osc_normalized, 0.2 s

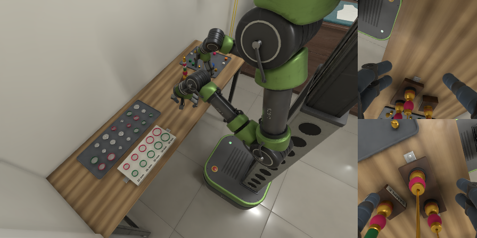R 427 -108 930, 0 1 -100, -95 32 0, 109, tips 0 -63 146, 12 63 147, -12 62 147. L 376 144 936, 10 -25 -96, 93 37 0, 71, tips 0 45 145, 12 -43 146, -12 -43 147. Base. Camera 29 603 1629, 38 -42 -82, -82 -57 -8

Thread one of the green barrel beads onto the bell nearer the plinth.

[0.013, -0.013, 0.281, 0.000, 0.000, 0.000, -0.44, 0.000, 0.051, 0.000, 0.000, -0.048, 0.000, 0.000, -0.052, 0.000, 0.000, 0.000, 0.000, 0.000, 0.000, 0.000, -0.14, 0.000, 0.000, 0.000, 0.000, 0.000, 0.000, 0.000, 0.000, 0.000, 0.000, 0.000, 0.000]
